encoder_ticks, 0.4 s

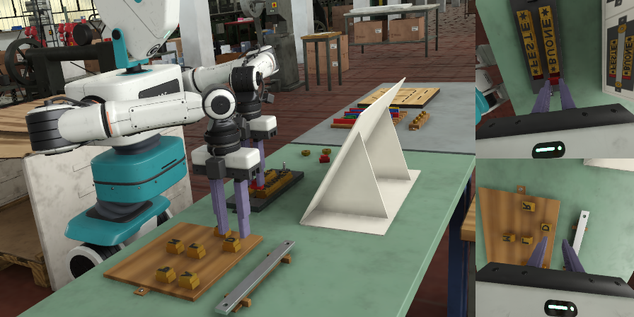R joints 110 56 -105 91 -79 91 -49, 491 -338 66, 0 1 -100, 99 -13 0, 38. L joints 102 4 -93 85 103 -89 -17, 420 -49 58, 0 1 -100, 99 -13 0, 21. Torso joints 288. Camera 908 -1158 496, -41 86 -30, 91 40 -10
3297,2688,858,3080,1153,3089,1490,38,3214,2093,990,3018,3215,1030,1857,21,288

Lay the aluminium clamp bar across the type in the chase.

3266,2684,855,2816,1127,3106,1231,38,3193,2100,973,3030,3193,1057,1859,12,288
